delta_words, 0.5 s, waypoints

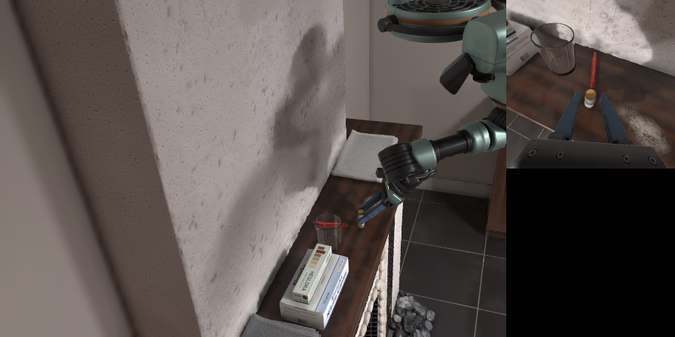R 214 1053 1292, -72 69 6, 8 0 100, 35. Camera 1096, -6 54 84, 99 12 0

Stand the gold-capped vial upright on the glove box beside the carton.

R down 4 tipaway 0 close 19
